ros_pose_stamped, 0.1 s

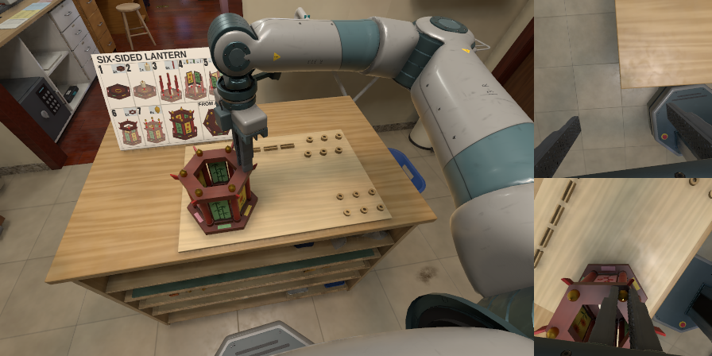R 510 -61 174, 0 0 -100, -95 -30 0, 15. L 410 443 228, 0 0 -100, 0 -100 0, 128. Base. Head -14 50. Camera 130 -17 579, 62 -16 -77, -25 -97 0
right_pose: {position: {x: 0.5100, y: -0.0605, z: 0.1737}, orientation: {x: -0.806, y: 0.592, z: -0.001, w: 0.002}}
right_gripper: {position: 0.0146}
left_pose: {position: {x: 0.4096, y: 0.4434, z: 0.2280}, orientation: {x: 1.000, y: 0.000, z: -0.001, w: 0.001}}
left_gripper: {position: 0.1280}
base: {forward: 0.0000, left: 0.0000, turn_left: 0.000}
head: {pan: -0.249, tilt: 0.879}

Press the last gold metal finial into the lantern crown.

right_pose: {position: {x: 0.5095, y: -0.0612, z: 0.1755}, orientation: {x: -0.806, y: 0.592, z: -0.001, w: 0.002}}
right_gripper: {position: 0.0005}
left_pose: {position: {x: 0.4093, y: 0.4431, z: 0.2284}, orientation: {x: 1.000, y: 0.001, z: 0.000, w: 0.000}}
base: {forward: 0.0000, left: 0.0001, turn_left: 0.000}
